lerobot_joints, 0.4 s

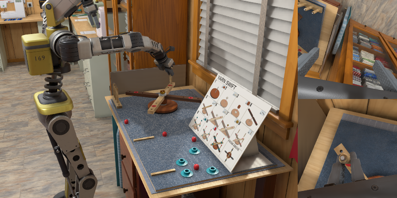R joints 91 1 -119 50 -92 38 38, 665 9 166, 54 20 -82, 36 -93 0, 13. L joints 144 81 -103 122 -71 108 -136, 324 340 437, 26 0 -97, 0 100 0, 110. Torso joints 475. Base. Camera -227 -1614 778, 38 84 -39, 90 -43 -2
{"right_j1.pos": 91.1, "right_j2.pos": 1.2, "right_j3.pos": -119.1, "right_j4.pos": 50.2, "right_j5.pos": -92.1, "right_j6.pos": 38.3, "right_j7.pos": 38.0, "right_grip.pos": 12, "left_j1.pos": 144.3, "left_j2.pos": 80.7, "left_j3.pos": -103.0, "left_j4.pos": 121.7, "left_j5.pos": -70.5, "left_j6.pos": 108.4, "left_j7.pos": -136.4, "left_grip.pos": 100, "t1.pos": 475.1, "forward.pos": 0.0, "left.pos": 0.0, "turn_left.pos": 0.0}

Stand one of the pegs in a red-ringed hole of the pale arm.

{"right_j1.pos": 90.6, "right_j2.pos": 0.6, "right_j3.pos": -119.5, "right_j4.pos": 50.0, "right_j5.pos": -92.5, "right_j6.pos": 38.0, "right_j7.pos": 38.8, "right_grip.pos": 0, "left_j1.pos": 144.3, "left_j2.pos": 80.7, "left_j3.pos": -103.0, "left_j4.pos": 121.7, "left_j5.pos": -70.5, "left_j6.pos": 108.4, "left_j7.pos": -136.4, "left_grip.pos": 100, "t1.pos": 475.1, "forward.pos": -0.1, "left.pos": 0.0, "turn_left.pos": 0.0}
